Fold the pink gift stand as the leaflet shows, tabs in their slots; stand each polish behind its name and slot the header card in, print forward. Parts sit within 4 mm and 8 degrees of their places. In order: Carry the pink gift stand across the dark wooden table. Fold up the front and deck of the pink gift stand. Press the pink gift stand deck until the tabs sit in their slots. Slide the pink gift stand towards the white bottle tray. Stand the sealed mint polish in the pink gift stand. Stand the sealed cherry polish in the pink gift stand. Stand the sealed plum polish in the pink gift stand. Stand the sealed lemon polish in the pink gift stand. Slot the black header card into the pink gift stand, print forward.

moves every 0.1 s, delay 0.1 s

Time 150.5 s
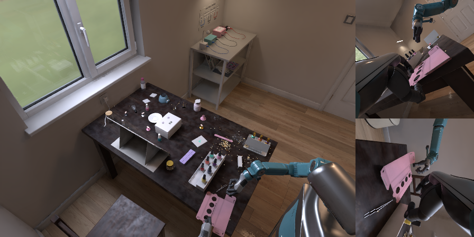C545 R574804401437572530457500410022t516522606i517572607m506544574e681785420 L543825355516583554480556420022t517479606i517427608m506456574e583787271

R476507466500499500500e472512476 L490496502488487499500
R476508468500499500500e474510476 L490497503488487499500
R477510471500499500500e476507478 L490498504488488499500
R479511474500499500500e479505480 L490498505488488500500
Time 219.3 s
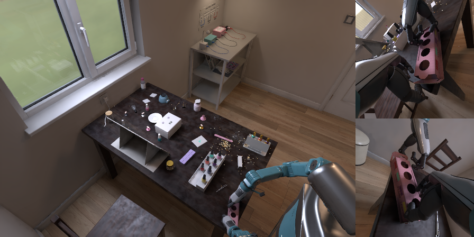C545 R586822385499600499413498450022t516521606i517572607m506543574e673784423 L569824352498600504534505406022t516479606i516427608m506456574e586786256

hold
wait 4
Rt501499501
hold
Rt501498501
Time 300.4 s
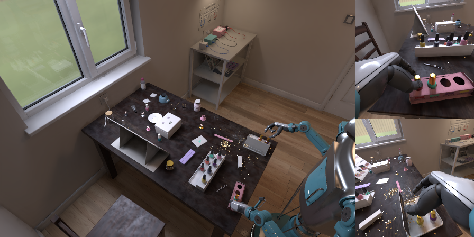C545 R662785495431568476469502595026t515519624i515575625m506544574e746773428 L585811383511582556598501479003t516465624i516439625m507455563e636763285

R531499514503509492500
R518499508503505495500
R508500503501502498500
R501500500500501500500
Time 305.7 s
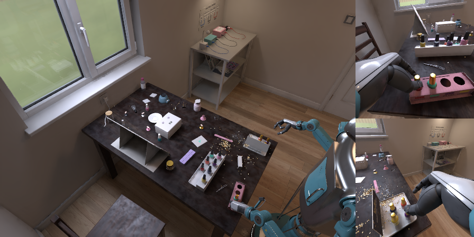C545 R677785502436577490485500599026t515519624i515575625m506544574e750771425 L585811383511582556598501479003t515465624i515438625m507455563e636763285

R498542506t500502500i500498500m500499500e520488512 L500500500t500501500i500499500
R494538503t500505499i500495499m500500499e512492513 Lt500501500i500499500
R490533500t501510498i501490498m500500497e504498510 Lt500502500i500498500
R488527499t500501500i500498500m500501500 Lt500502500i500498500
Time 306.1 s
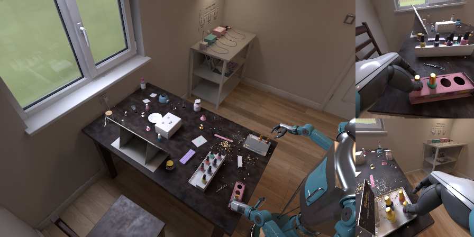C545 R675801504436576490484500599021t515522624i515572625m506543574e758767430 L585811383511582556598501479006t515467624i515437626m507455563e636763285

R489521498t500497501i500503501 Lt500508500i500493500m500500502
R491515498 Lt500511500i500492500m500503504
R495508499 Lm500501507
R499503500m500500501 Lm500500506
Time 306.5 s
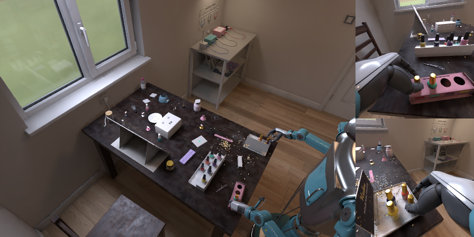C545 R671810504436576490485500599020t515523624i516572625m506544573e754769431 L585811383511582556598501479015t515473624i515431626m507456565e636764285

Lm500500506
Lm500500505
hold
hold
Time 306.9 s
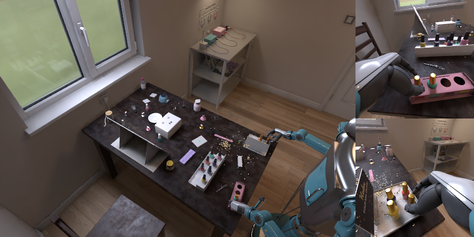C545 R670811504436577490485500599022t515522624i516572625m506544574e754769430 L585811383511582556598501479021t515478624i515428626m507457572e636763285

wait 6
Rt500502500i500499500
Rt500505500i500495500
hold
Rt500504500i500495500
Rt500504500i500495500
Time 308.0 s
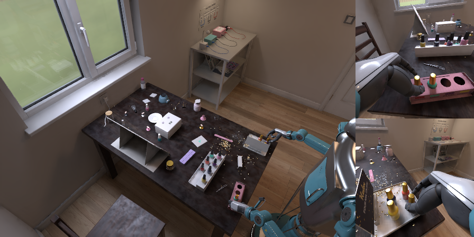C545 R670811504436577490485500599016t515525624i516569625m506544574e754769430 L585811383511582556598501479022t515479624i515427626m507457574e636764285

Rt500504500i500495500
Rt500504500i500495500
Rt500504500i500495500
Rt500504500i500495500
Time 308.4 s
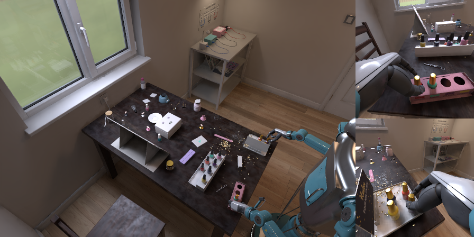C545 R670811504436577490485500599009t516530624i516563626m506544574e754769430 L585811383511582556598501479022t515479624i515427626m507457574e636764285

Rt499504500i500494500
Rt500501499i500497499
Rt500506498i501493497m500500498
Rt501511496i502489495m500500497
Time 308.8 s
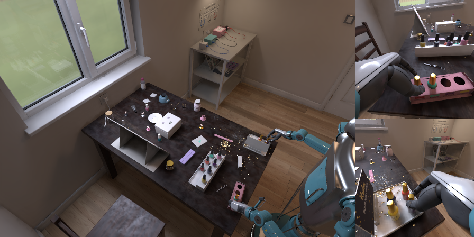C545 R670811504436577490485500599006t515531625i515560626m506544574e754769430 L585811383511582556598501479022t515479624i515427626m507457574e636763285

Rt501514496i502488496
Rm500500497
Rm500500497
Rm500500497
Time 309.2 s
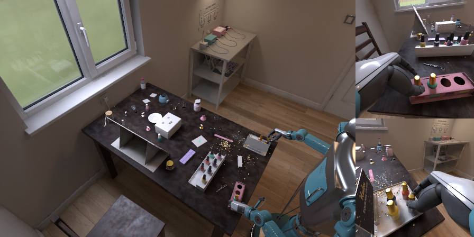C545 R670811504436577490485500599004t515532624i516559625m506544571e754769430 L585811383511582556598501479022t515479624i515427626m507457574e636764285

Rt501512496m500500497
hold
Rm500500497
hold
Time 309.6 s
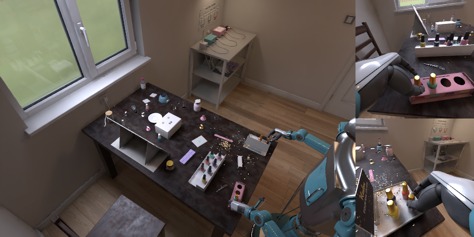C545 R670811504436577490485500599004t515533624i516559625m506544568e754769430 L585811383511582556598501479022t515479624i515427626m507457574e636764285

R500499500
R500490500m500500497 L500493497
R500477500 L499483494
R499464498500499500500 L496476490
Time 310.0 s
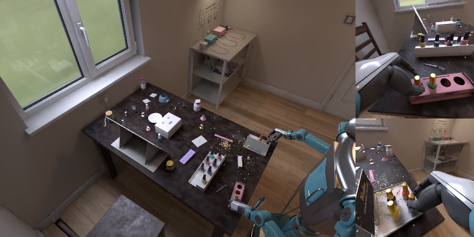C545 R670809504436576490485500599004t515533624i516559625m506544565e754769430 L585810382511582556598501479022t515479624i515427626m507457574e635763284

R497454497500498500500 L494473487e488482483
R496449495500498500500 L492474482501500500500
R495449493500498500500 L490477477502501499500
R488456485500497500500 L489483472504501498500
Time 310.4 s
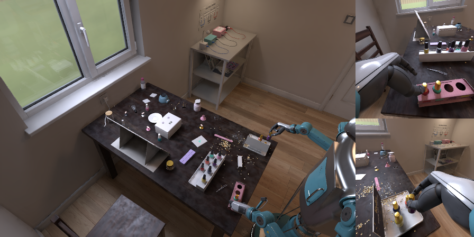C545 R669791502437577489483500599004t515533624i516559625m507544563e756768433 L583799377511582557598501479022t515479624i515427626m507457574e632756277

R480466475500497500500 L489490468506500498500
R474480465500496500500 L489494466507500498500
R470492460500496500500 L489495466507500498500
R468499458500496500500e487507495 L493497476
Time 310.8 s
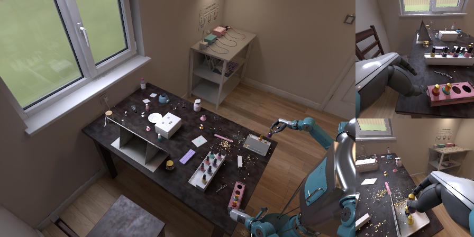C545 R662776492437577486479500598004t515533624i516559625m507544563e752770435 L578794364514577563598500479022t515479624i515427626m507457574e630744266

R473502465500496500500e492503499 L497499490
R486502482e496502500
R496501495e499501500
Re501500501
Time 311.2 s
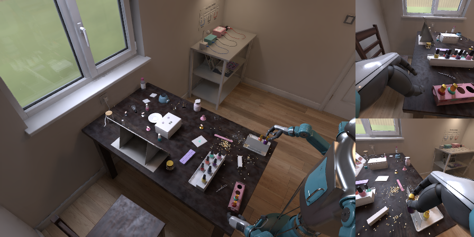C545 R651776478438577484474499597004t515533624i516559625m507544563e747772433 L576793358514574565598500479022t515479624i515427626m507457574e630737262

hold
hold
hold
Rt502511497m500501499
hold
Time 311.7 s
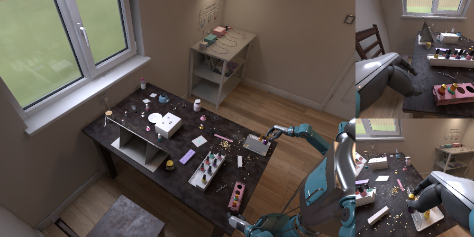C545 R651776478438577484474500597004t515533624i516559625m507544563e747772434 L576793358514574565598500479022t515479624i515427626m507457574e630738262

hold
hold
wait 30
R497500498
R481503491500496500500
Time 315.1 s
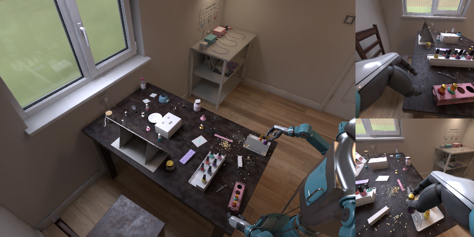C545 R651777478438577483474500597005t516532624i516559625m507545563e748772434 L576793358514574565598500479022t515479624i515427626m507457574e630738262

R464507483500491500500
R457508478500489500500
R457507477499489501500 L500500500501500500500
R459507474499489501500e472504512
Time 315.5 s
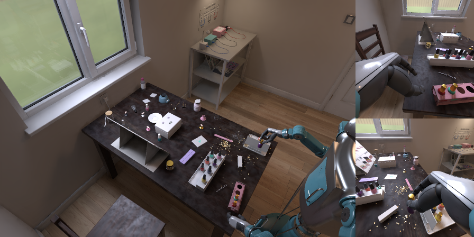C545 R639779472440577477464500593005t516532624i516559625m507545563e738775436 L576793358514575565598500479022t515479624i515427626m507457574e630738262

R461508470500490500500e476502515 L500500500
R465509466500491500500e479502509
R470508462500492500500e481501507
R475508459500493500500e484501500
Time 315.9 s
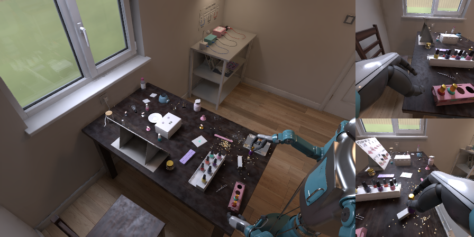C545 R622783459444577468451500587005t516532624i516559625m507545563e727776440 L576793358514574566598500479022t515479624i515427626m507457574e630738262

R478508457500494500500e485501499
R479508455499495501500e484501501
R480508456499495501500e482501502
R480508456499495500500e479499504
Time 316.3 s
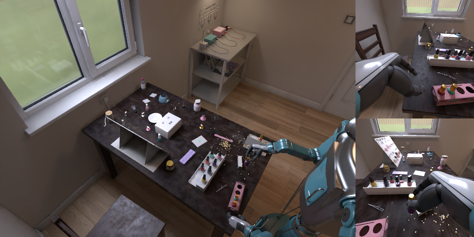C545 R612786440447577463443500582005t516532624i516559625m507545563e720777441 L576793358514574566598500479022t515479624i515427626m507457574e630738262

R480508455500495500500e475497509
R481510457500495500500e474495511
R483512460500496500500e474495509
R485515465499496500500e479497498
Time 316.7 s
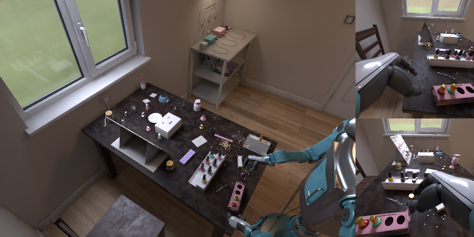C545 R603790421450577460437500578005t516532624i516559625m507545563e709776444 L576793358514574566598500479022t515479624i515427626m507457574e630738262

R487518469499497500500e486500487
R489520472500498500500e490501482
R491520475500498500500
R495513485
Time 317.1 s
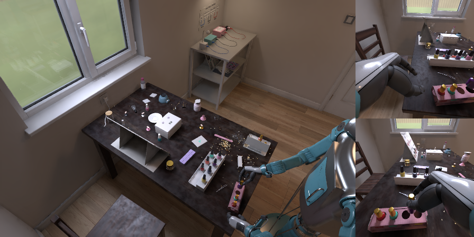C545 R597798407452577458434500575005t516532624i516559625m507545563e702775440 L576793358514574566598500479022t515479624i515427626m507457574e630738262

hold
hold
hold
R500500500
